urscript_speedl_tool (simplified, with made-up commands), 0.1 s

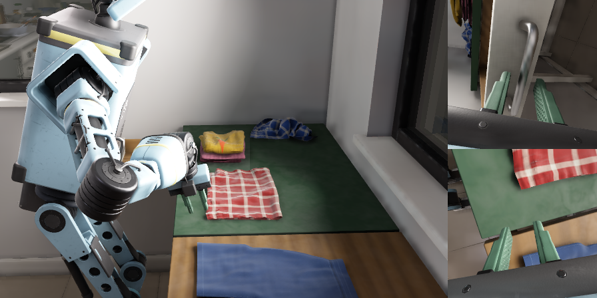R -71 651 1174, 22 95 23, 97 -23 3, 31. L -488 799 1818, 94 35 5, -35 94 -1, 34. Base. Camera 1533, 0 38 93, 100 0 0

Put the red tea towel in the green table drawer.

right: speedl(in_tool([0.000, 0.000, 0.000, 0.00, 0.00, 0.00]), a=5)
right: rq_move(183)
left: speedl(in_tool([-0.007, 0.002, -0.097, -0.11, 0.00, 0.00]), a=5)
left: rq_move(177)
set_base([0.000, 0.000, 0.00])
